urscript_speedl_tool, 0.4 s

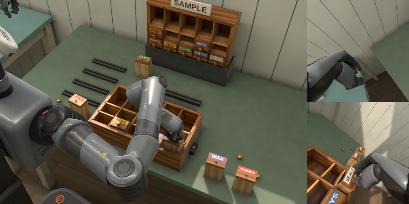R 65 994 759, 5 100 0, 90 -4 -43, 7, tips 17 35 123, 25 60 125, 6 58 124, -14 43 56. L -661 899 1405, 0 100 0, -34 0 -94, 20, tips 17 -29 124, 25 -65 125, 6 -65 124, -13 -40 66. Base. Camera 1164, 0 73 68, 100 0 0

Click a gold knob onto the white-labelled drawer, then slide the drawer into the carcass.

speedl(in_tool([-0.002, -0.002, 0.085, 0.00, 0.00, 0.00]), a=5) # right
rq_move(255) # right
set_thumb([-0.007, -0.036, 0.020]) # right
set_index([0.004, 0.020, 0.011]) # right
set_middle([0.000, 0.016, 0.011]) # right
set_ring([0.000, 0.000, 0.000]) # right
speedl(in_tool([0.000, 0.000, 0.000, 0.00, 0.00, 0.00]), a=5) # left
rq_move(201) # left
set_thumb([0.000, 0.000, 0.000]) # left
set_index([0.000, 0.000, 0.000]) # left
set_middle([0.000, 0.000, 0.000]) # left
set_ring([0.000, 0.000, 0.000]) # left
set_base([0.000, 0.000, 0.000])
